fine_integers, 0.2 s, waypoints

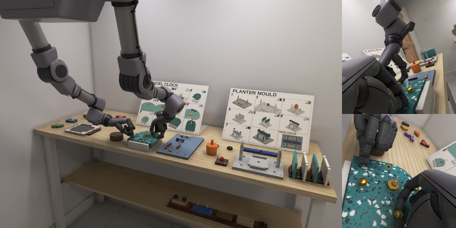R 444 -133 41, -12 4 -99, 53 85 -3, 4, tips 14 32 108, 22 58 110, 5 45 63, -12 43 56, -28 40 51. L 383 -23 54, 0 -65 -76, -43 69 -59, 0, tips 11 -50 122, 21 -49 124, 5 -44 68, -12 -42 61, -27 -39 55. Base. Camera -583 -649 511, 88 38 -28, 40 -92 2
44417,-13303,4062,-8290,-29019,-87,384,1389,3236,10805,2183,5782,10991,500,4458,6325,-1178,4291,5570,-2771,4001,5128,38279,-2346,5378,6157,-27488,10118,0,1107,-5031,12175,2055,-4856,12393,500,-4404,6826,-1156,-4157,6052,-2737,-3873,5476,0,0,0

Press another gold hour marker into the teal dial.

44415,-13276,4036,-8290,-29019,-88,683,1389,2936,10805,2183,6082,10991,500,4458,6365,-1165,4295,5562,-2754,4028,5209,38266,-2343,5361,6153,-27491,10118,0,1607,-5431,12075,2055,-4156,12093,500,-4404,6526,-1156,-4257,5752,-2737,-3973,5276,10,19,3
